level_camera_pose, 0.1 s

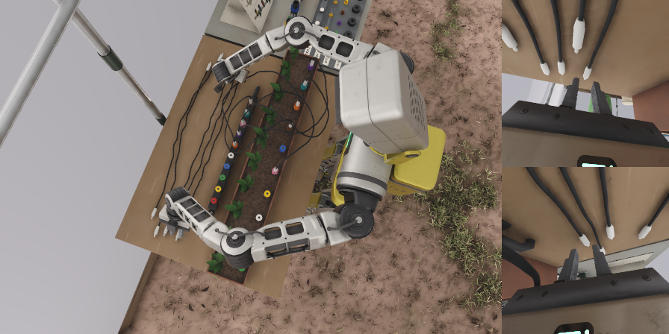R -40 1095 635, 29 82 50, -87 0 49, 27. L -274 1094 -25, -19 82 -54, 94 0 -33, 24. Base. Camera 1135, 0 98 20, 100 0 0
R490774409529582550413500549027 L432774244481582446594500467024 B500500500

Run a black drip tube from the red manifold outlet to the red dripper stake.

R491777408529582550413500549027 L432777244481582446594500467024
